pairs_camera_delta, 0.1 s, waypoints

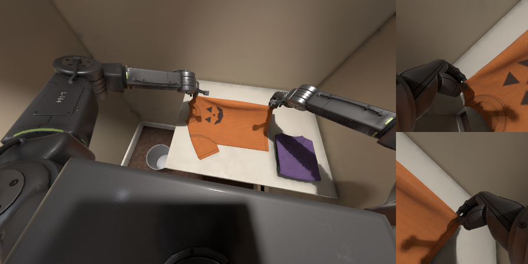R 365 -125 654, 0 45 89, 16 -88 44, 0, tips 14 36 103, 19 50 106, 3 48 105, -11 41 103, -24 43 92. L -15 -184 683, 0 45 89, -17 88 -44, 0, tips 15 -39 102, 19 -49 106, 4 -47 104, -10 -42 102, -23 -44 92. Base. Camera 639, 0 -45 -89

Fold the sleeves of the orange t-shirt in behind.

R: position x=+5 y=-9 z=+38 rotation rx=-0.2 ry=+0.5 rz=+0.4 grip=-1 thumb thumb_x=+5 thumb_y=+31 thumb_z=-20 index index_x=-3 index_y=-23 index_z=-11 middle middle_x=+0 middle_y=-11 middle_z=-6 ring ring_x=+0 ring_y=+0 ring_z=+0 little little_x=+0 little_y=+1 little_z=+0 | L: position x=+5 y=-11 z=+34 rotation rx=+0.0 ry=+0.0 rz=+0.1 thumb thumb_x=+3 thumb_y=-28 thumb_z=-19 index index_x=-3 index_y=+21 index_z=-10 middle middle_x=+0 middle_y=+9 middle_z=-5 ring ring_x=+0 ring_y=-1 ring_z=+0 little little_x=+0 little_y=+0 little_z=+0 | base forward=+0 left=+0 turn_left=+0.0
